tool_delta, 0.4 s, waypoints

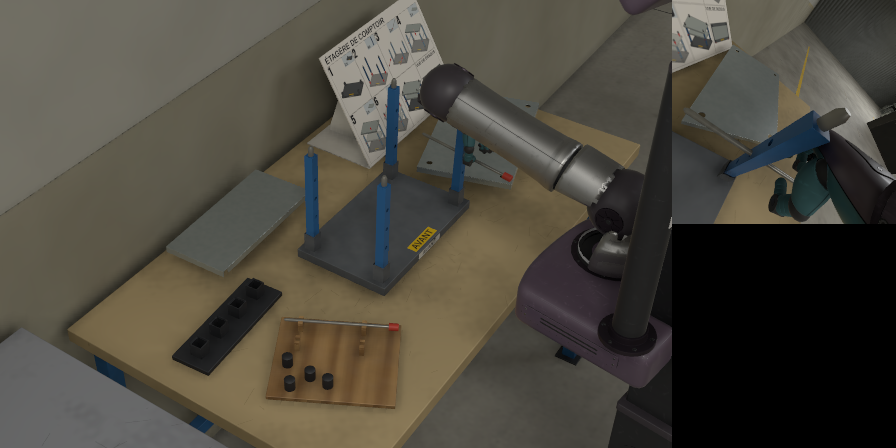R 315 1398 1931, 5 100 -5, 65 0 76, 18, tips 17 24 106, 17 70 108, 7 43 74, -10 40 66, -21 39 59. Base. Camera 1564, 0 63 77, 100 0 0

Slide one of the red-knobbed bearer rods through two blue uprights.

R433506501502553490501t500499500i500500500m500500500r500500499l500500500 B500500500
